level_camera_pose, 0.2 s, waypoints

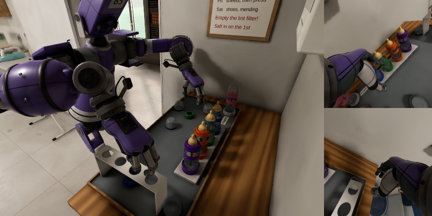R -59 335 288, 1 100 0, 74 0 -68, 42, tips 15 18 124, 24 75 125, 7 75 125, -10 40 66. L 131 393 704, 1 100 -1, -65 2 76, 71, tips 15 -4 124, 24 -89 125, 6 -90 126, -10 -40 66. Base. Camera 1477, -1 53 85, 100 2 0
R485584322501600500574500432042t500500500i500500500m500500500r500500500 L533598426501600499435502576071t500500500i500500500m500500500r500500500 B500500500

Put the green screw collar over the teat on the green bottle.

L534603439501600499417501556071
